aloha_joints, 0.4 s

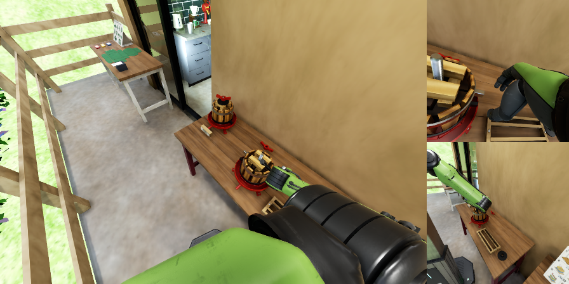R joints -35 47 123 -92 120, 255 -433 228, 12 -3 -99, -1 -100 3, 52, tips 15 13 124, 24 80 125, 7 80 125, -10 40 66. Torso joints 934. Base. Head -23 53. Camera 119 -30 901, 56 -24 -80, -39 -92 0
[-0.619, 0.821, 2.153, -1.605, 2.095, 0.54, 0.015, 0.013, 0.124, 0.024, 0.080, 0.125, 0.007, 0.080, 0.125, -0.010, 0.040, 0.066, 0.934, 0.000, 0.000, 0.000, -0.400, 0.919]

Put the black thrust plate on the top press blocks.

[-0.649, 0.839, 2.166, -1.593, 2.126, 0.54, 0.015, 0.013, 0.124, 0.024, 0.080, 0.125, 0.007, 0.080, 0.125, -0.010, 0.040, 0.066, 0.934, -0.039, 0.001, -0.069, -0.399, 0.920]
